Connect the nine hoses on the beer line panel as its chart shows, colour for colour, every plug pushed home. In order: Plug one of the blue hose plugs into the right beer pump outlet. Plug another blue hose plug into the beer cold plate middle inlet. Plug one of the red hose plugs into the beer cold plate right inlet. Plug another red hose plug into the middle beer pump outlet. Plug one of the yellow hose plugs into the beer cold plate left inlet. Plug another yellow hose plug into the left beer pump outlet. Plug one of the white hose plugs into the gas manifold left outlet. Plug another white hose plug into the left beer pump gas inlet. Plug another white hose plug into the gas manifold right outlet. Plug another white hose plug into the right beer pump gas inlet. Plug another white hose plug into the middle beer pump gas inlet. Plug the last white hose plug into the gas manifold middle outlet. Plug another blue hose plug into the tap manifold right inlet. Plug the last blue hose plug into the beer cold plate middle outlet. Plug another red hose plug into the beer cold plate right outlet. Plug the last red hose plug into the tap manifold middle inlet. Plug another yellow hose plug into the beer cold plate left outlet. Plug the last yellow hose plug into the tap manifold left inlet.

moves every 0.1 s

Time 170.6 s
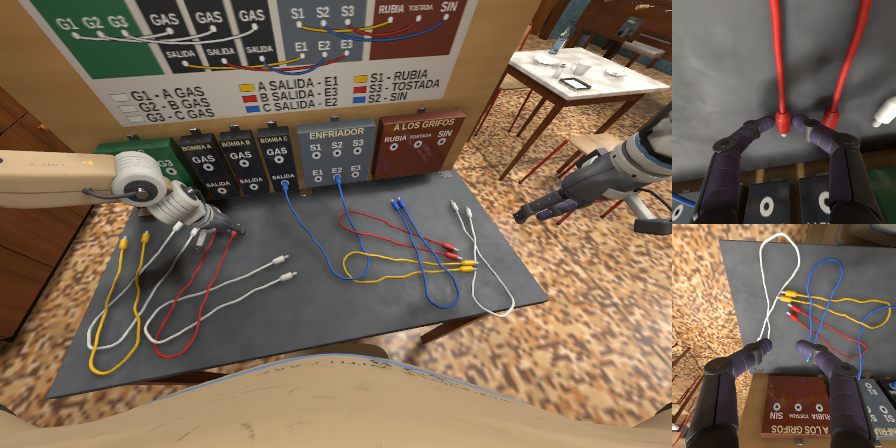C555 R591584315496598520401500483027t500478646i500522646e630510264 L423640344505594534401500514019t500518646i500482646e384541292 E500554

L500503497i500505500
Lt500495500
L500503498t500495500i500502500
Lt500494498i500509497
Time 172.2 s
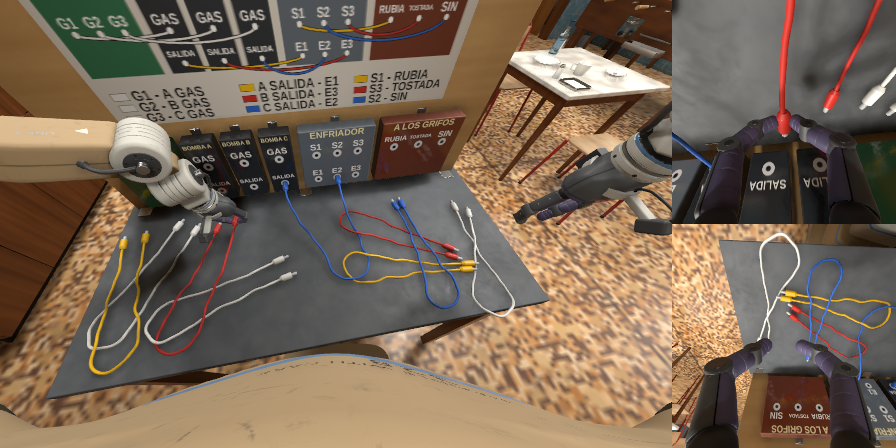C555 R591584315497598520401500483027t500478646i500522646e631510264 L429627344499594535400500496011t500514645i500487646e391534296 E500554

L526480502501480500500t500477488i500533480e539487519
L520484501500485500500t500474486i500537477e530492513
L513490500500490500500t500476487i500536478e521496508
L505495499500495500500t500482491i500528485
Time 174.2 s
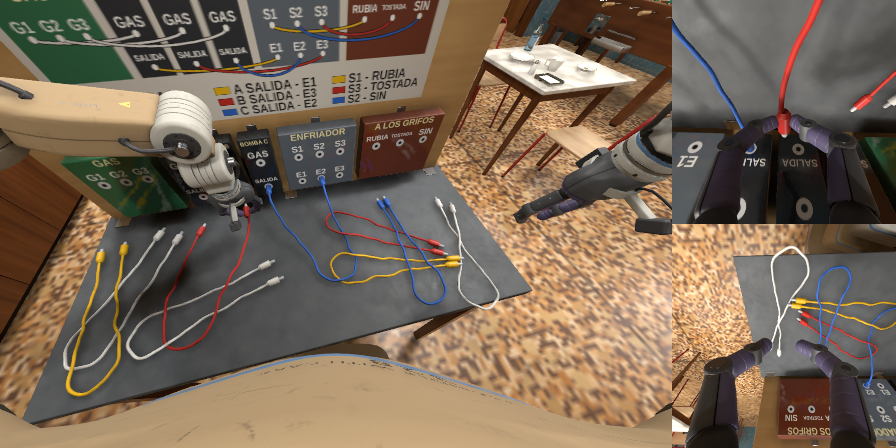C555 R591583315497598520401501483027t500478646i500522646e634510261 L440619346489594534405501468011t500514646i500487646e408529305 E500554

B510470435
B510468432
B510470436
B509474446
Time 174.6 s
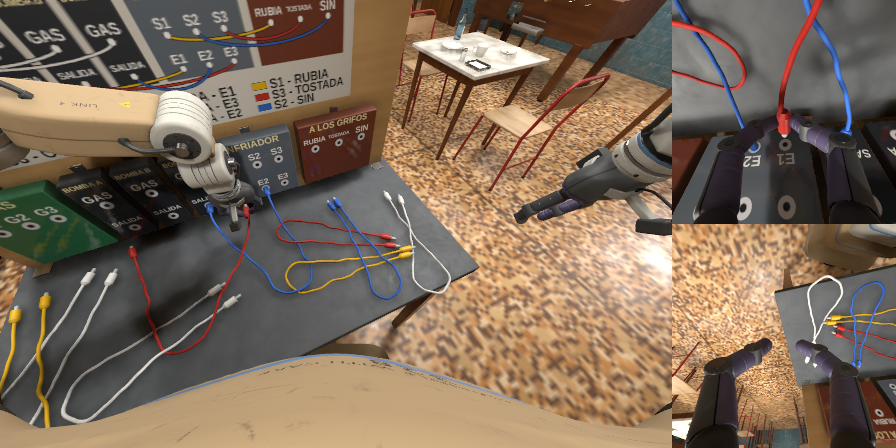C555 R590584315496598520401500483027t500478646i500522646e630510263 L439618345489594534405500468011t500514646i500487646e403529302 E500554

B506480458
B503488475
hold
hold
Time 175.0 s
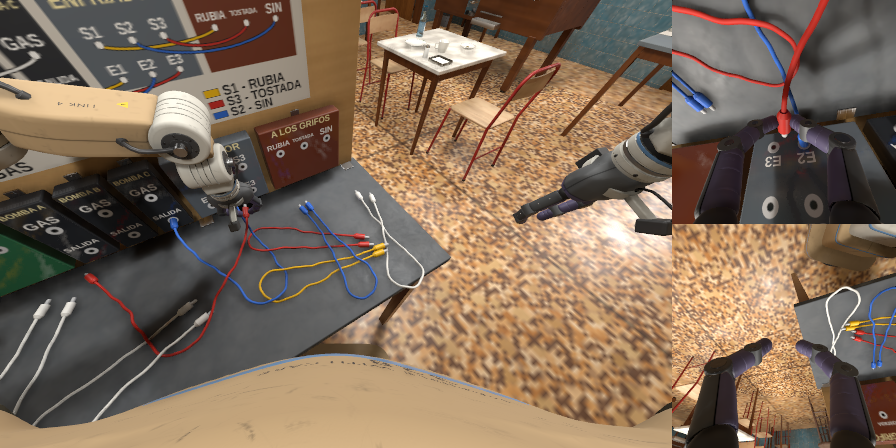C555 R590584315496598520401500483027t500478646i500522646e629510263 L438618345489593534405500468011t500514646i500487646e402529302 E500554

hold
hold
hold
hold
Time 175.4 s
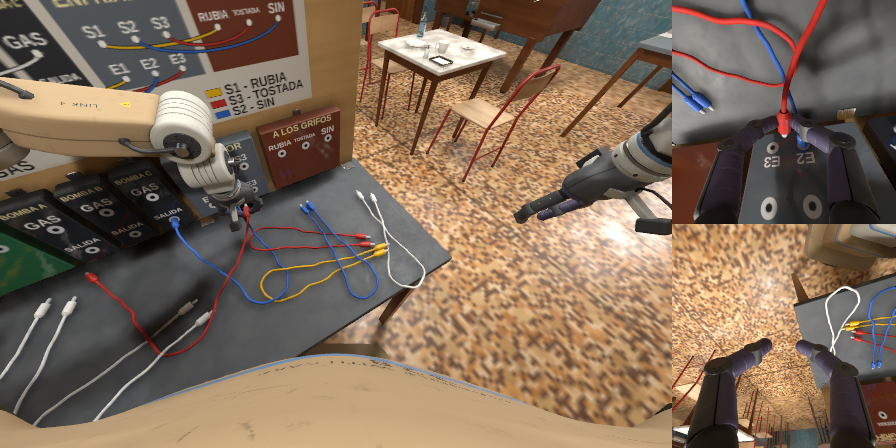C555 R591584315496598520402500483027t500478646i500522646e630510263 L439618345489594534405500468011t500514646i500487646e404529302 E500554

hold
hold
L504498504500496500500
L510497512500492500500
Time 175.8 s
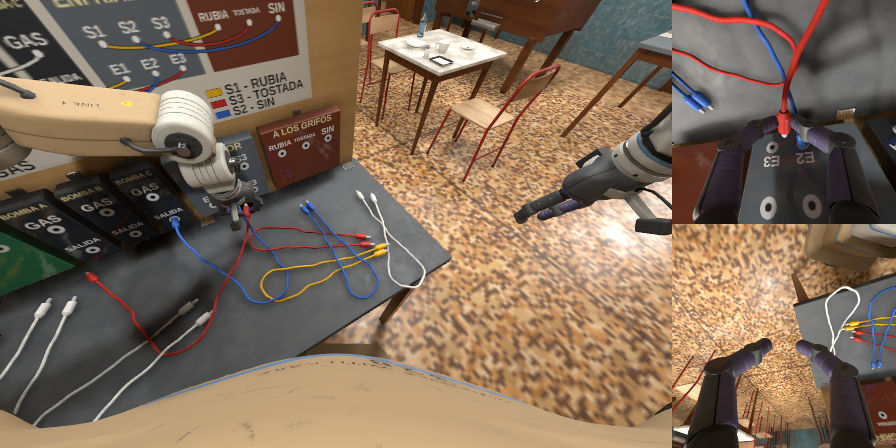C555 R591584315496598520401500483027t500478646i500522646e630510263 L439618346489594534406500467011t500514646i500487646e405529303 E500554

L513498521501489500500
L512501528501487500500
L505505527501490500500t500485494i500522490
L497508523501494500500t500482492i500526487
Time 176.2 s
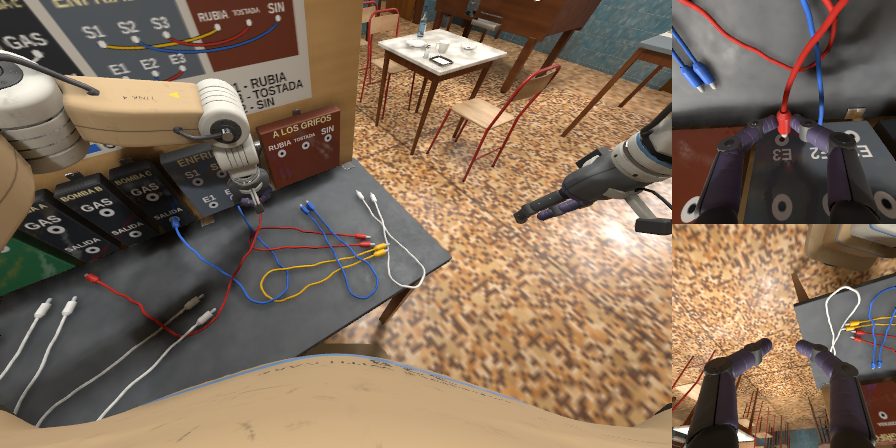C555 R591584315496598520401500483027t500478646i500522646e630510263 L444619357483593531413500451011t500514646i500487646e417532306 E500554

L494506516t500480490i500530484
L495504508t500477488i500534480
L496501503t500478488i500532481
L498500501t500484493i500524488
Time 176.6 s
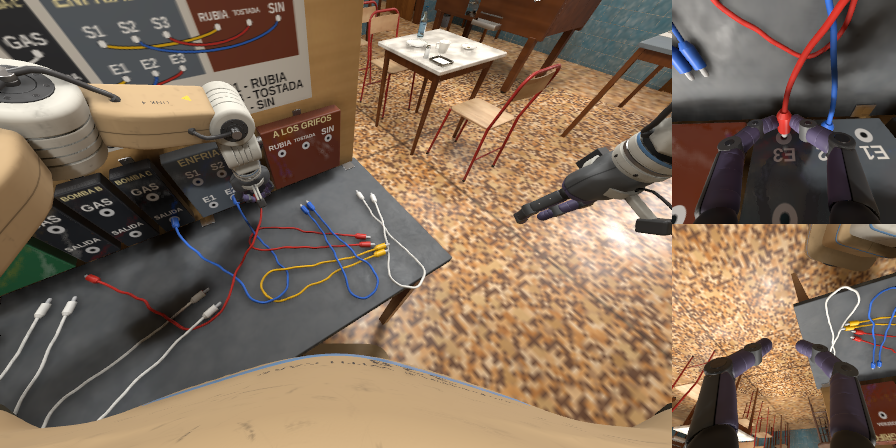C555 R591584315497598520402500483027t500478646i500522646e630510263 L442622362482593531414500449010t500514645i500487646e420534306 E500554

Lt500488495i500519491
L499499499
hold
hold
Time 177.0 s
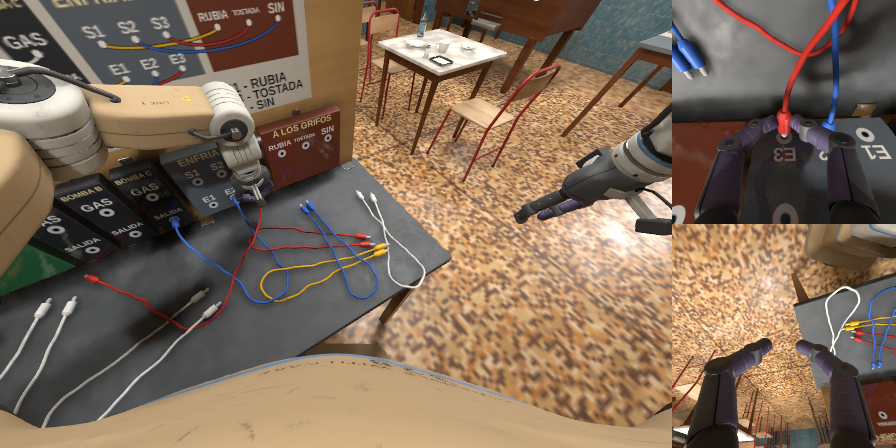C555 R591584315496598520401500483027t500478646i500522646e630510263 L442622362482593532414500449011t500514646i500487646e420534306 E500554

hold
hold
hold
L500498498
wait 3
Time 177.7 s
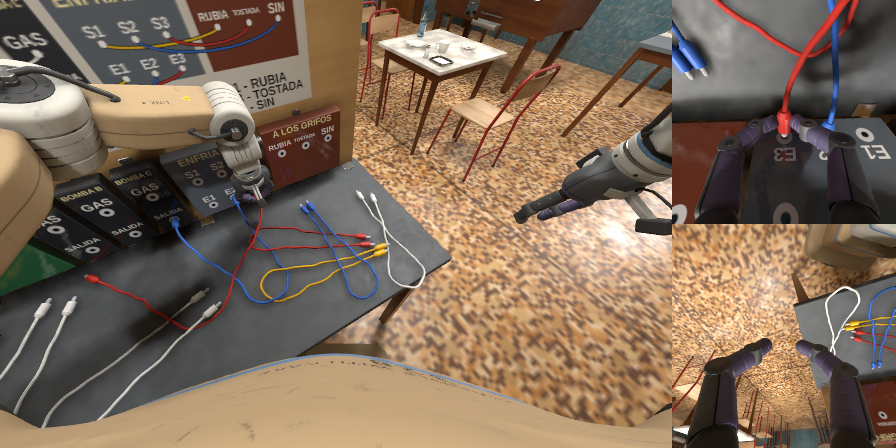C555 R591584315496598520401500483027t500478646i500522646e630510263 L443622362482593532414500449011t500514646i500487646e420534306 E500554

L497500503497498499500
L496500507495497498500
L496501507496498498500
L496501504
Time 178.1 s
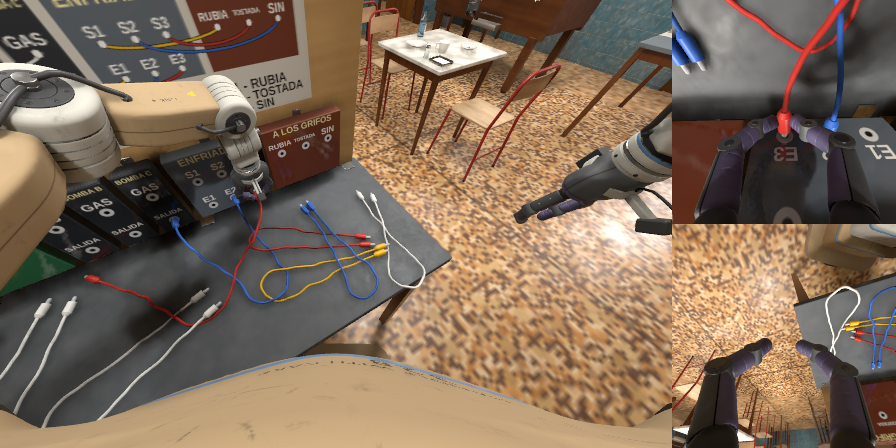C555 R591584315496598520401500483027t500478646i500522646e630510263 L441623364483595526415499447011t500514646i500487646e423535307 E500554

L496500502
L497499501
L498499501
hold
